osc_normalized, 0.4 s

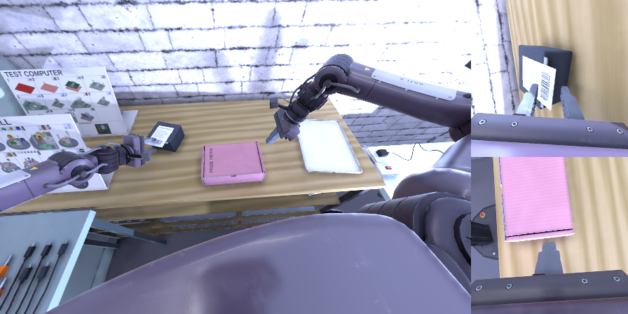R 451 -266 142, 10 41 -91, 97 -25 0, 0. L 621 182 86, 67 -42 -62, -53 32 -79, 36. Base. Head -18 56. Camera 123 -22 606, 53 -17 -83, -31 -95 0

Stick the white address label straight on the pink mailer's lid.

[-0.003, -0.001, 0.001, 0.000, 0.000, 0.000, 1.00, 0.043, -0.030, 0.084, 0.000, 0.000, 0.000, 0.35, 0.000, 0.000, 0.000, 0.000, 0.000]
